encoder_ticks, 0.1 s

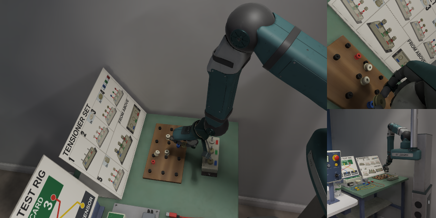R joints 37 61 118 -37 -19, 444 -287 942, -7 -19 -98, 92 -38 1, 8, tips 18 30 106, 18 63 108, 6 45 65. Torso joints 887. Camera 476 310 1824, 4 -66 -75, -100 1 -6
2471,2743,3385,1622,1835,8,18,30,106,18,63,108,6,45,65,887

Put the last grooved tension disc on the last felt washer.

2533,2713,3447,1592,1833,5,18,31,105,19,59,106,6,44,65,887
